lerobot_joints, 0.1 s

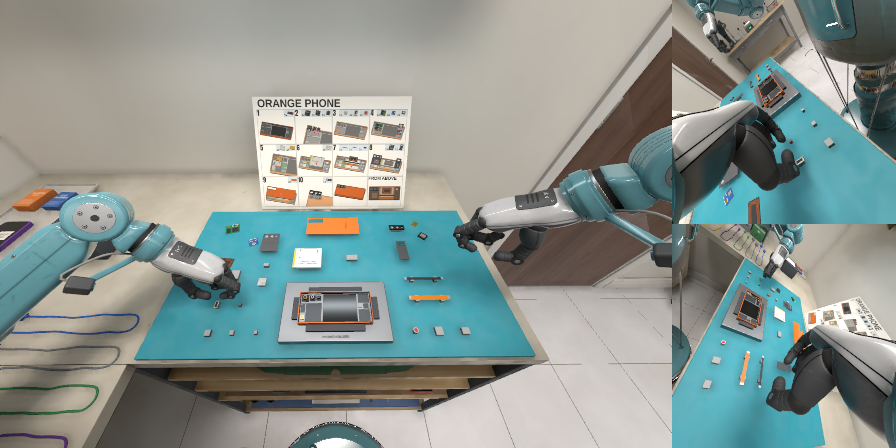R joints 46 65 -18 127 96 -83 -15, 400 -246 151, 0 0 -100, 42 91 0, 13, tips 17 27 106, 17 67 108, 6 43 74. L joints 36 56 -24 118 96 -86 -44, 377 229 46, -9 -1 -100, -2 100 -1, 7, tips 17 -31 106, 18 -63 108, 7 -43 74. Torso joints 260. Base. Head 0 46. Camera 168 0 466, 70 0 -72, 0 -100 0
{"right_j1.pos": 46.1, "right_j2.pos": 64.6, "right_j3.pos": -18.0, "right_j4.pos": 126.9, "right_j5.pos": 95.7, "right_j6.pos": -83.2, "right_j7.pos": -15.3, "right_grip.pos": 14, "right_thumb_x.pos": 17.1, "right_thumb_y.pos": 26.9, "right_thumb_z.pos": 106.4, "right_index_x.pos": 17.4, "right_index_y.pos": 66.9, "right_index_z.pos": 107.6, "right_middle_x.pos": 6.1, "right_middle_y.pos": 43.5, "right_middle_z.pos": 74.1, "left_j1.pos": 35.8, "left_j2.pos": 55.9, "left_j3.pos": -24.3, "left_j4.pos": 118.0, "left_j5.pos": 96.1, "left_j6.pos": -86.3, "left_j7.pos": -44.2, "left_grip.pos": 7, "left_thumb_x.pos": 17.4, "left_thumb_y.pos": -31.5, "left_thumb_z.pos": 106.1, "left_index_x.pos": 18.0, "left_index_y.pos": -62.6, "left_index_z.pos": 108.1, "left_middle_x.pos": 6.7, "left_middle_y.pos": -43.4, "left_middle_z.pos": 74.3, "t1.pos": 260.4, "forward.pos": 0.0, "left.pos": 0.0, "turn_left.pos": 0.0, "pan.pos": 0.0, "tilt.pos": 45.8}

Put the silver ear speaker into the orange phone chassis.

{"right_j1.pos": 46.2, "right_j2.pos": 64.5, "right_j3.pos": -18.0, "right_j4.pos": 126.9, "right_j5.pos": 95.6, "right_j6.pos": -83.3, "right_j7.pos": -15.2, "right_grip.pos": 14, "right_thumb_x.pos": 16.8, "right_thumb_y.pos": 26.7, "right_thumb_z.pos": 106.4, "right_index_x.pos": 16.7, "right_index_y.pos": 67.0, "right_index_z.pos": 107.8, "right_middle_x.pos": 6.1, "right_middle_y.pos": 43.5, "right_middle_z.pos": 73.9, "left_j1.pos": 33.6, "left_j2.pos": 56.5, "left_j3.pos": -24.4, "left_j4.pos": 116.3, "left_j5.pos": 95.2, "left_j6.pos": -85.3, "left_j7.pos": -47.7, "left_grip.pos": 7, "left_thumb_x.pos": 18.2, "left_thumb_y.pos": -31.5, "left_thumb_z.pos": 106.3, "left_index_x.pos": 18.0, "left_index_y.pos": -62.7, "left_index_z.pos": 108.1, "left_middle_x.pos": 6.6, "left_middle_y.pos": -43.3, "left_middle_z.pos": 74.3, "t1.pos": 260.3, "forward.pos": 0.0, "left.pos": 0.0, "turn_left.pos": 0.0, "pan.pos": 0.0, "tilt.pos": 45.8}
